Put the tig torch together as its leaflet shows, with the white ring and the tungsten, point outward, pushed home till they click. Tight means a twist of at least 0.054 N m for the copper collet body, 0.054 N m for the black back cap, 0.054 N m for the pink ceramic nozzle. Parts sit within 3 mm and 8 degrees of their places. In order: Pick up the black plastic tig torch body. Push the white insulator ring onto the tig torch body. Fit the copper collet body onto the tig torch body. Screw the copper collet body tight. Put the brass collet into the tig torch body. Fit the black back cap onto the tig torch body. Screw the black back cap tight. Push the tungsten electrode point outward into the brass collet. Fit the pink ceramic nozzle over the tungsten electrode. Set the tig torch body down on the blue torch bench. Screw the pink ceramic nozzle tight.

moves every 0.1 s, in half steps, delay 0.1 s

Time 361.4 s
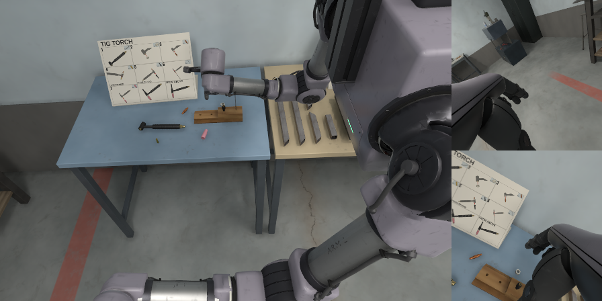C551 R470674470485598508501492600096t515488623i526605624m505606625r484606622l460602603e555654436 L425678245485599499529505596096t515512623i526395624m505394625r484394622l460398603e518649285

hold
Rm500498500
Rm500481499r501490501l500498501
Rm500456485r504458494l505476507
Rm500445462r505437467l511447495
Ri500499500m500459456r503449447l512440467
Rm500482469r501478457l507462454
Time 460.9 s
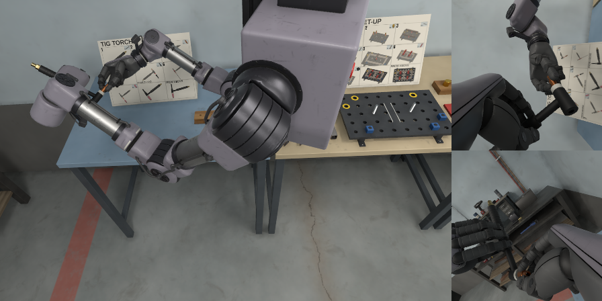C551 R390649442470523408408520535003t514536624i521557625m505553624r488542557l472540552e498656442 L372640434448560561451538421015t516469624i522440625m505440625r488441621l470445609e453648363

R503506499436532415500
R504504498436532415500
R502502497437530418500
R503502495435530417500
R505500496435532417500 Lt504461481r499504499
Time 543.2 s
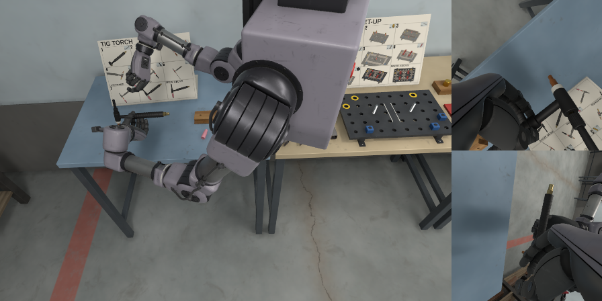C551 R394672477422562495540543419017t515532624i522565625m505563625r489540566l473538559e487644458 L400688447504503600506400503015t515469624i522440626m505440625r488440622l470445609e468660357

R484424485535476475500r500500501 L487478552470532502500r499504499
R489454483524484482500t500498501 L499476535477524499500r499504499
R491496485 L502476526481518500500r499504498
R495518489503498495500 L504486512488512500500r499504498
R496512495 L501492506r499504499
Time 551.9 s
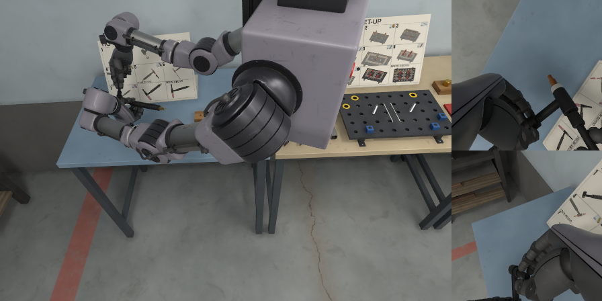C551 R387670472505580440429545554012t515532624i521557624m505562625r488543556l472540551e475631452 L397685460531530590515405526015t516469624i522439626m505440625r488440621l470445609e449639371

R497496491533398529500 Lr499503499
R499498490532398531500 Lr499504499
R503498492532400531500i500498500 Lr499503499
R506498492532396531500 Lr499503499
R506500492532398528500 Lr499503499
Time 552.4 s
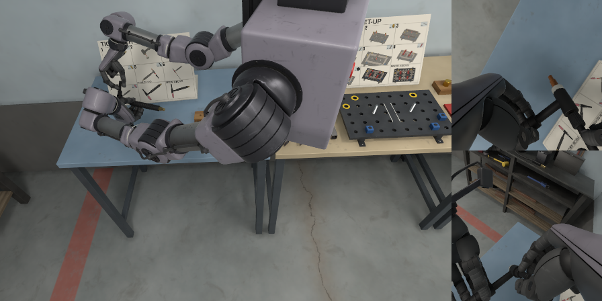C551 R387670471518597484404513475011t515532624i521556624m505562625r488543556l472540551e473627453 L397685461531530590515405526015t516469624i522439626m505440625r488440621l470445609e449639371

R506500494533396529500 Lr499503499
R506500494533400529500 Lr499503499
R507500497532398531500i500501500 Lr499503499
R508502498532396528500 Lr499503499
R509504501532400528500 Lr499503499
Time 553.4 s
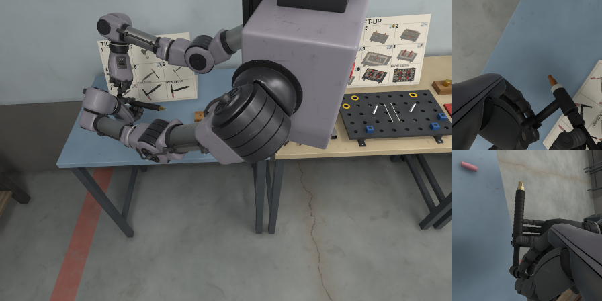C551 R388670471443581512544543421012t515532624i521556624m505562625r488543557l472540551e473629449 L397685461531530590515405526015t516469624i522439626m505440625r488440621l470445609e449639371

R501502503512462510500 Lr499503499
R499500502506484506500 Lr499503499
R499498502502498501500 Lr499503499
Lr499503499
Lr499503499
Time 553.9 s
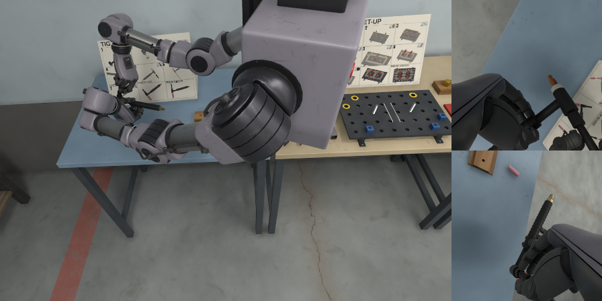C551 R388670471434575501561555443013t515532624i522559625m505562625r488541560l473539554e473630448 L397685461531530590515405526015t516469624i522439626m505440625r488440621l470445609e449639371

R498500499t500503500i500498500m500497500r500499506l500499505 Lr499503499
R498502499501500498500t500504500i500497500m500495500 Lr499503499
R498502499501502496500t500502500i500497500m500495500 Lr499503499
R498500499498506496500t500499500i500496500m500495500r500500502 Lr499503499
R498500499496514495500m500495500 Lr499503499
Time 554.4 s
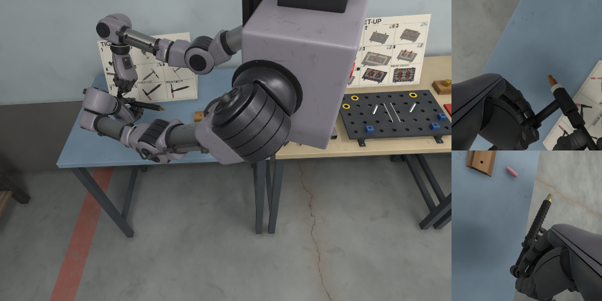C551 R388670471435576502561553442008t515534624i521557625m505557625r489540566l473538559e473628448 L397685461531530590515405526015t516469624i522439626m505440625r488440621l470445609e449639371

R498500499493524493500i500496500m500495500 Lr499503499
R498498496488538490500i500496500m500500499 Lr499503499
R497498498484552485500t500506499i500499500m500498499r500500499 Lr499502499
R495496497479570481500t501511497i500498498m500496497r500500497l500500498 Lr499502499
R492496497473590475500m500495498 Lr499502500
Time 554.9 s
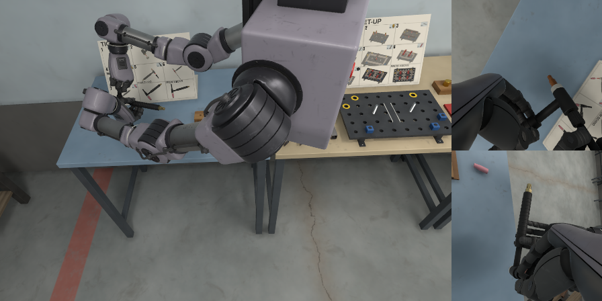C551 R388670471447584514541540418007t515533624i521554626m505555626r489540566l473538559e472626449 L397685461531530590515405526015t516469624i522439626m505440625r488440621l470445609e449639371

R492498497470600473500i500496498m500494497r500500497l500500498 Lr499502500
R491496499469604470500i500495498m500495498r500500497l500500498 Lr499503499
R491496499469604470500t501508498i499494498l500500498 Lt504463483r499503499
R489498502468604472500t501507499r500500497l500500498 Lr499503499
R491498503468604472500t501508498l500500498 Lr499503499
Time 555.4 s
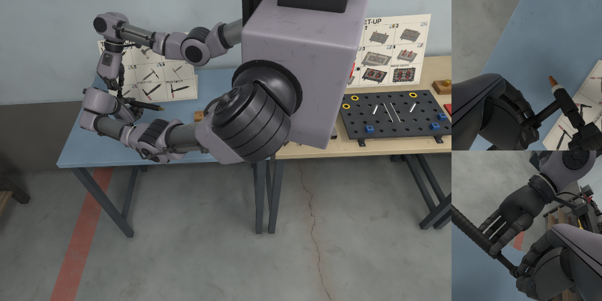C551 R387670471491598519459514410003t515535624i521554625m505553625r489540561l473538556e470623452 L397685461531530590515405526015t516469624i522439626m505440625r488440621l470445609e449639371

R493498507469604470500t502510497m500495498r500501497l500501498 Lr499503499
R494500508469604470500t502511496i499494498r500501497l500501498 Lr499503499
R494502508471602471500l500501498 Lt505463482r499502500
R497502508471602471500t501510497i499493498m500494497r500501498l500501498 Lr499502500
R500502507469602470500t501508498i499494498m500495498 Lr499502500
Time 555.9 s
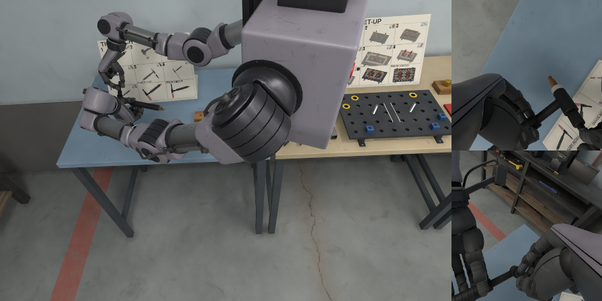C551 R386670471520596481403517480003t515536623i521554625m505553625r488541557l472539552e471624453 L398685461531530590515405526015t516469624i522439626m505440625r488440622l470445609e449639371

R502502508469602470500t501507498r500502499l500501499 Lr499503499
R502504508469602470500t501507498i500495498m500496498 Lr499503499
R504504505469602470500 Lr499503499
R507504504469602470500 Lr499503499
R507504504468602469500 Lr499503499
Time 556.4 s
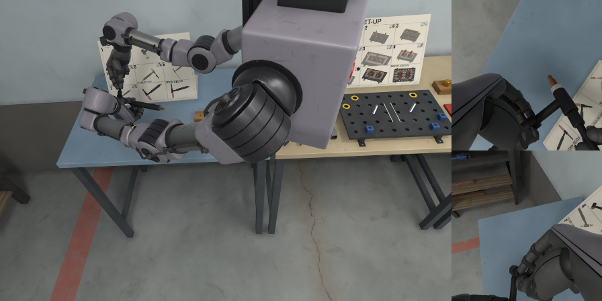C551 R386670472503579439433547557003t515535624i521554625m505553625r488543556l472540551e474630452 L398685461531530590515405527015t516469624i522439626m505440625r488441622l470445609e449639371

R508504503468604469500 Lr499503499
R509502501469600470500 Lr499503499
R508502498468602469500 Lr499503499
R508502496468600469500 Lr499503499
R508502496469600470500 Lr499503499
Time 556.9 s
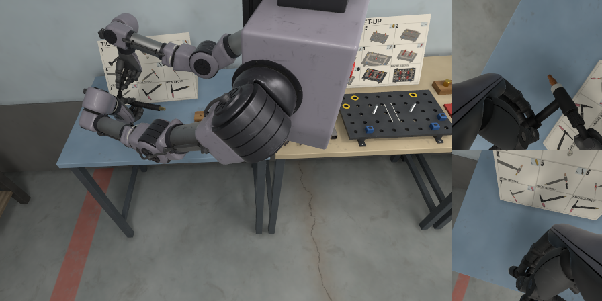C551 R387671472458564436518575564003t515535624i521554625m505553625r488543556l472540551e476633449 L397685460531530590515405527015t516469624i522440626m505440625r488440622l470445609e449639371

R507500493469600470500 Lr499503499
R506500492470594473500 Lr499503499
R503500495475578476500 Lr499503499
R501500496481560482500 Lr499503499
R499500497488538490500 Lr499503499
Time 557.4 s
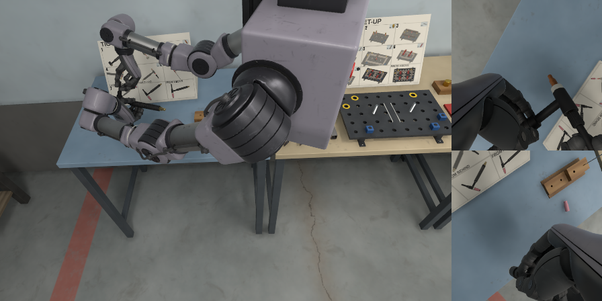C551 R387671472431566469568573503003t515535624i521554625m505553625r488543556l472540551e474631447 L397685460531530590515405527015t515469624i522439626m505440625r488440622l470445609e449639371

Lr499503499
R500500500 Lr499503499
R500500500500500500500 Lr499503499
Lr499503499
Rm500497499 Lr499503499
R500500500501498503500t501504499i500498499m500499500 Lr499503499
R499500502502494504500t500499500i500499500m500499500 Lr499503499
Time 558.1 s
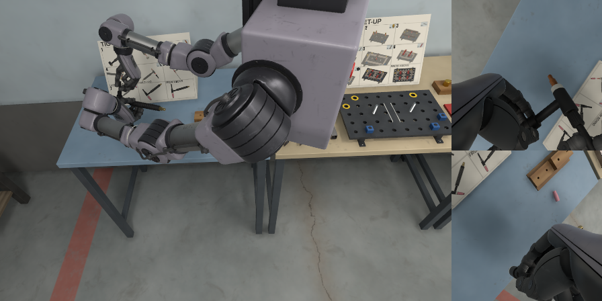C551 R388671471431567474571570492003t515535624i521554625m505553625r488543556l472540551e474631448 L397685461531530590515405527015t515469624i522439626m505440625r488440622l470445609e449639371

R499500502504486505500i500501500m500501500 Lr499503499
R498500503507476507500 Lr499503499
R498500503512464510500t500500499i500501500m500502500 Lr499503499
R498502503516448515500t500499500i500501500 Lr499503499
R497500505522428522500t500497500i500503500m500504500 Lr499503499
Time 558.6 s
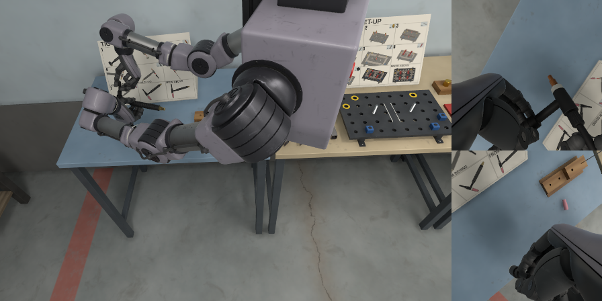C551 R387671472432565465566574510007t515533624i521555625m505554625r488543556l472540551e474631448 L397685461531530590515405526015t515469624i522439626m505440625r488440622l470445609e449639371

R493500507527412525500t500497500i500504500m500504500 Lr499503499
R491498506529400529500 Lr499503499
R492498504531396530500t500500501i500502500r500499502l500499501 Lr499503499
R492498502532398531500t500501500i500502500m500503500r500499505l500499504 Lr499503499
R490498501532398531500t500502500i500502500m500503500r500499505l501498505 Lr499503499
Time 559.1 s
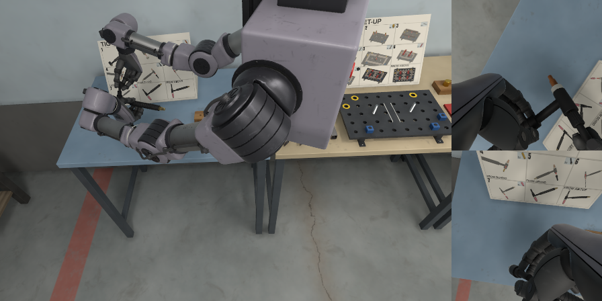C551 R387671472461565434513574565014t515530624i522559625m505558625r488543556l472540551e475632449 L397685461531530590515405526015t515469624i522439626m505440625r488440622l470445609e449639371

R491496499531400530500r500499505l500498506 Lr499503499
R492494497531398530500i500501500r500499505 Lr499503499
R493496496532396531500m500501500r500499504l500500503 Lr499503499
R494496494532398531500r500499503 Lr499503499
R496496492531398530500r500499502l500500501 Lr499503499
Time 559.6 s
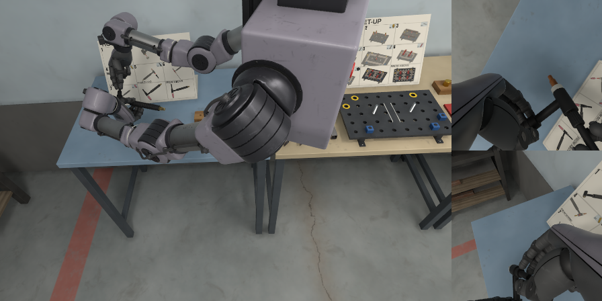C551 R386670471506580441429546554015t515532624i522561625m505561625r489541564l473538558e474630452 L397685461531530590515405526015t515469624i522439626m505440625r488440622l470445609e449639371

R497498491531398530500 Lr499503499
R498498492531398530500 Lr499503499
R503498492531398530500 Lr499503499
R506498492531398530500 Lr499503499
R506498492531396530500 Lr499503499
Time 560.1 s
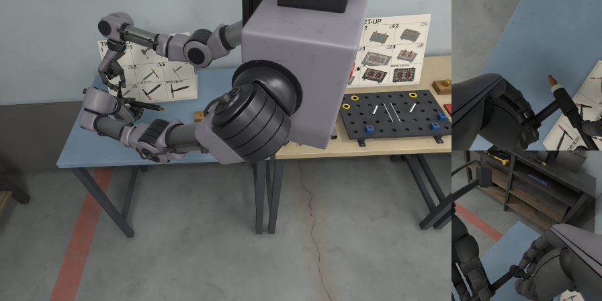C551 R386670471520597484404515475015t515532624i522562625m505562625r489540566l473538559e472625453 L397685461531530590515405526015t515469624i522439626m505440625r488440622l470445609e449639371

R504500493532398528500 Lr499503499
R508502496532400528500 Lr499503499
R509502497531398530500 Lr499503499
R510502499529396529500 Lr499503499
R509502501532396528500 Lr499503499
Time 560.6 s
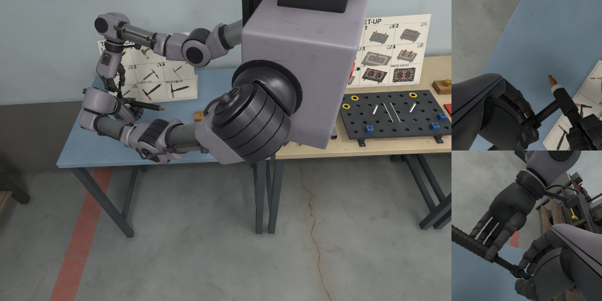C551 R387670471487597520463514408015t515532624i522562625m505562625r489540566l473538559e471624452 L397685461531530590515405526015t515469624i522439626m505440625r488440622l470445609e449639371

R506502502532400528500 Lr499503499
R508504503530402527500 Lr499503499
R506502506528408526500 Lr499503499
R504504505525420521500 Lr499503499
R502502504518438517500 Lr499503499
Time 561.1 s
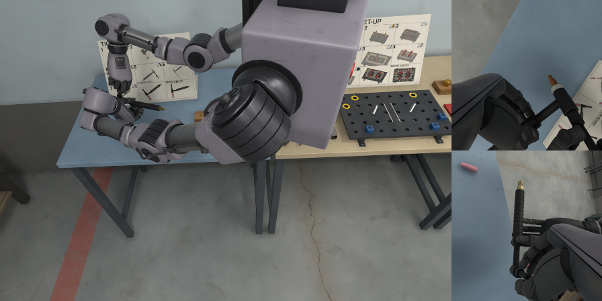C551 R388671471444582513544543421015t515532624i522562625m505562625r489540566l473538559e472627449 L397685461531530590515405526015t515469624i522439626m505440625r488440622l470445609e449639371

R501500503512460510500 Lr499503499
Lr499503499
R500500500502498501500 Lr499503499
Lr499503499
Lr499503499
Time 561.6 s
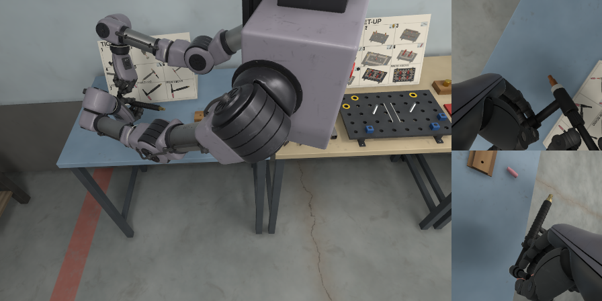C551 R388671471435576501562554443015t515532624i522562625m505562625r489540566l473538559e473628448 L397685461531530590515405526015t515469624i522439626m505440625r488440622l470445609e449639371

Rt500502500i500497500m500497500 Lr499503499
R499502502497500501500t500504500i500496500m500496500 Lr499503499
R501502503496502502500i500496500m500496500 Lr499503499
R501500503496506499500t500504500i500496500m500495500 Lr499503499
R500500500495514497500t500499500i500496500m500495500 Lr499503499
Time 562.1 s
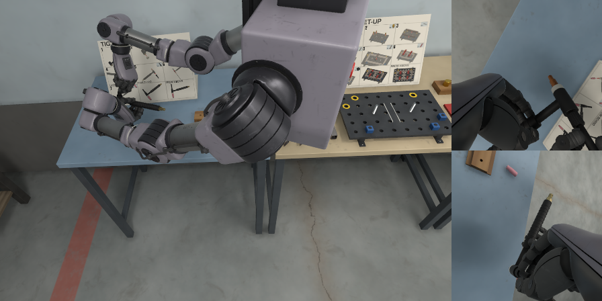C551 R388671471434575501561553441008t515534624i521558625m505558625r489540566l473538559e473629449 L397685461531530590515405526015t515469624i522439626m505440625r488440622l470445609e449639371

R498498499493524493500i500495500m500495500 Lr499503499
R498498496489538488500i500501500m500494500 Lr499503499
R496498495484552485500t501506499i500499499m500499499 Lr499503499
R495496497477570480500t501512497i500497498m500499498r500500497l500500498 Lr499502500
R494496498472588474500t502516496i499494498m500497497 Lr499502500
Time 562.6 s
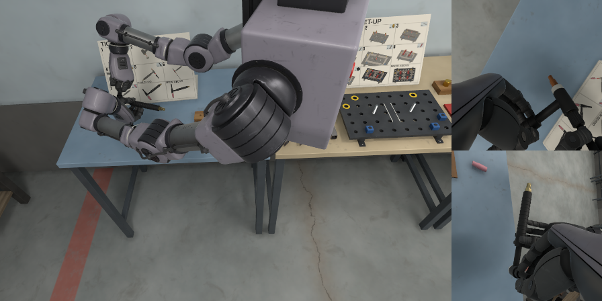C551 R387671471446583513540540417006t515534624i521556625m505554626r489540566l473538559e472627450 L397685461531530590515405527015t516469624i522439626m505440625r488440621l470445609e449639371

R492496497469600470500t502512496i499493498r500500497l500500497 Lr499503499
R489498498468602469500t502506498i500494498m500496498r500500497 Lr499504499
R490498501468600469500t502506498r500500497l500500498 Lr499504499
R491498503469602470500t501506498m500497499r500500497l500500498 Lr499503499
R492498504469604470500t501508498m500497499r500501497l500500498 Lr499503499
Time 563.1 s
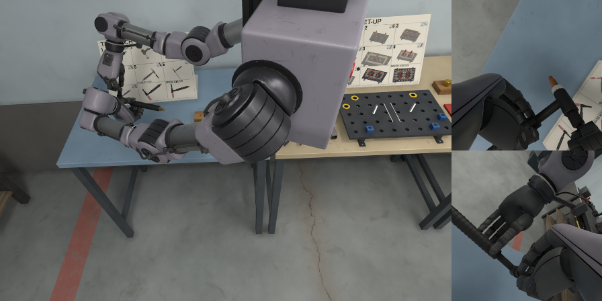C551 R387671471490598517459512410003t515537624i521556625m505554624r489540561l473538556e471623453 L397685461531530590515405526015t516469624i522439626m505440625r488440622l470445609e449639371

R494500506469604470500t501507498i500496499l500500498 Lr499503499
R493500507469602470500t501508497i500495498r500501497l500501498 Lr499503499
R494500508468600472500t502510497m500496498r500501498l500501498 Lr499503499
R496500509469602470500t502511497i499493498m500495498r500501498l500501498 Lr499503499
R499502509469602470500r500501499 Lr499502499
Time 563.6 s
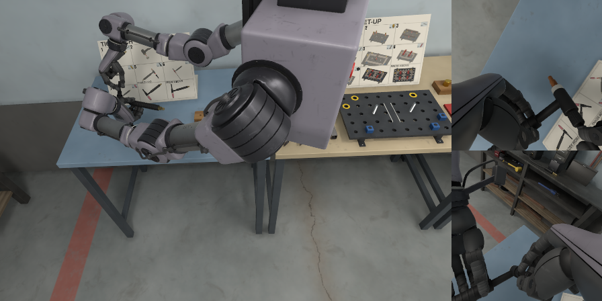C551 R387671471519596479403515479003t515537623i521556625m505554625r488542557l473539552e472625454 L397684461531530590515405526015t516469624i522439626m505440625r488441621l470445609e449638371

R499502509468604469500t501506498i500495499m500498499r500501499l500501499 Lr499502500
R502502508468600469500 Lr499502500
R504502508469602467500l500501499 Lr499502500
R506502506469602467500 Lr499503499
R507504504468602469500 Lr499503499
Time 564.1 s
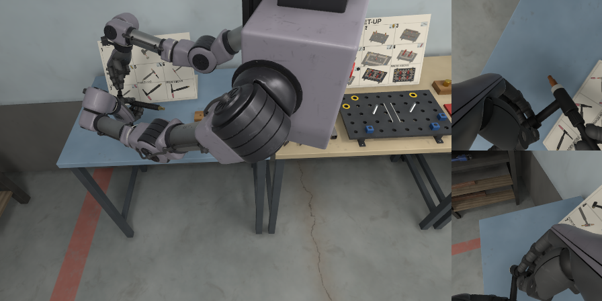C551 R387671472503578438433548557003t514536624i521556626m505554625r488543556l472540551e475631452 L398685461531530590515405527015t516469624i522439626m505440625r488441622l470445609e449638371

R508504503468602469500 Lr499503499
R509502501468600469500 Lr499503499
R508502498466602468500 Lr499503499
R508502498467602466500 Lr499503499
R508502496467602466500 Lt504463482r499503499
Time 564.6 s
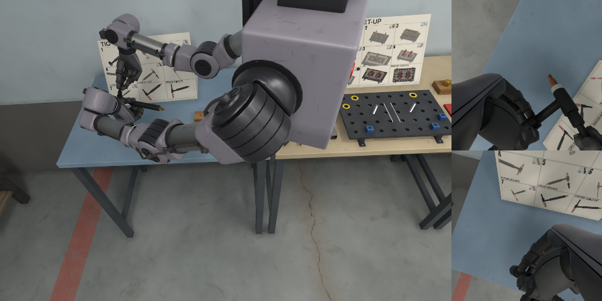C551 R387671472457563435517576563003t514537624i521556626m505554625r488543556l472540551e476634449 L398685461531530590515405527014t516469624i522440625m505440625r488441622l470445609e449639371

R506500494468598469500t502508498i500495498m500497499 Lr499503499
R504500493470590473500t502507498 Lr499503499
R504500493473580475500 Lr499503499
R503498495480560480500 Lr499503499
R501498498488538490500 Lr499503499
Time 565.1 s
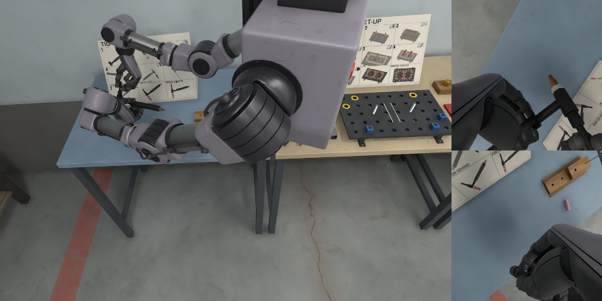C551 R388671472431565468568574502003t515536624i521555625m505553625r488543556l472540551e475632448 L397685460531530590515405527014t515469624i522440625m505440625r488440622l470445609e449639371

R500500500495516497500 Lr499503499
Lr499503499
Lr499503499
Lr499503499
R500500500500498500500t501506498i500497499m500499499r500500501l500500501 Lr499503499
R500500500502494501500t501502500i500501500m500503500r500498504l500499504 Lr499503499
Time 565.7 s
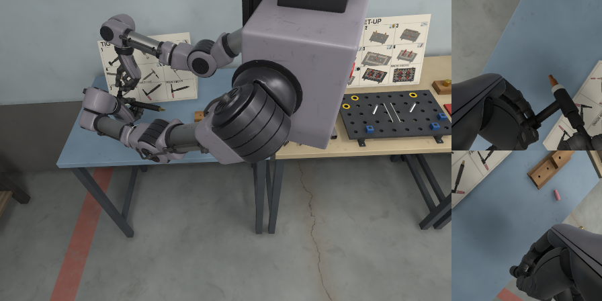C551 R388671472430566474570571492003t515536624i521555625m505553625r488543556l472540551e474631448 L397685461531530590515405527014t515469624i522440625m505440625r488440622l470445609e449639371

R499502502504486505500t500497501i500505500m500507501r500497507l501498507 Lt506463482r499503499
R499502502506478509500t500496501i501506500m500508501r500499506l500499506 Lr499503499
R498502503511464512500t500496500i501506500m500507501r500499506l500499505 Lr499503499
R497500505516448515500i500503500m500503500r500500504 Lr499503499
R496498507522432522500 Lr499503499
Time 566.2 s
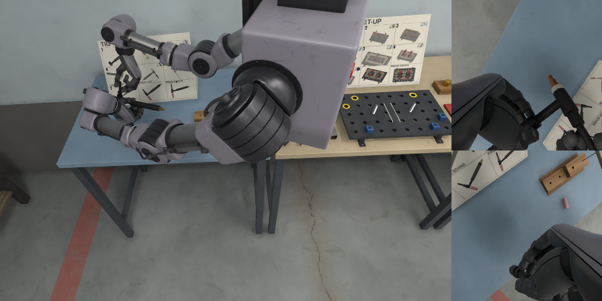C551 R387671472432564464566575508014t515532625i522561625m505561625r489541563l473538558e475632448 L398685461531530590515405527014t516469624i522440626m505440625r488440622l470445609e449639371

R494500506528416526500 Lr499503499
R494500506532404528500t500501500 Lr499502500
R492498504531400530500 Lr499502500
R491496503532400531500 Lr499503499
R491496499534400532500 Lr499504499
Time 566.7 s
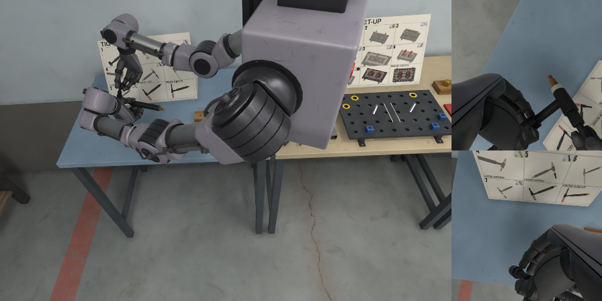C551 R387671472459564434515576564016t515532624i522562625m505562625r489540566l473538559e476633450 L397685461531530590515405526014t516469624i522440626m505440625r488440622l470445609e449639371

R492496497534402532500 Lr499503499
R492496497532402531500 Lr499503499
R493496496532402531500 Lr499503499
R494496494534402532500 Lr499503499
R497498493534404532500 Lr499503499
